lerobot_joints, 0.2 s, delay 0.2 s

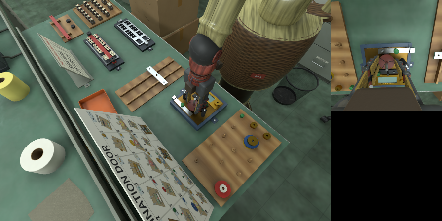R joints 33 18 36 102 0 24 4, 435 -265 51, -1 0 -100, -59 -80 0, 49. Torso joints 310. Base. Camera 784 -268 635, -44 -15 -88, -24 97 -4
{"j1.pos": 33.2, "j2.pos": 17.8, "j3.pos": 36.5, "j4.pos": 101.6, "j5.pos": -0.4, "j6.pos": 24.3, "j7.pos": 3.7, "grip.pos": 37, "t1.pos": 309.8, "forward.pos": 0.0, "left.pos": 0.0, "turn_left.pos": 0.0}

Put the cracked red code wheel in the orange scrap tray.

{"j1.pos": 33.2, "j2.pos": 12.9, "j3.pos": 34.1, "j4.pos": 103.8, "j5.pos": -0.2, "j6.pos": 29.4, "j7.pos": 3.5, "grip.pos": 30, "t1.pos": 309.9, "forward.pos": 0.1, "left.pos": -0.1, "turn_left.pos": 0.0}
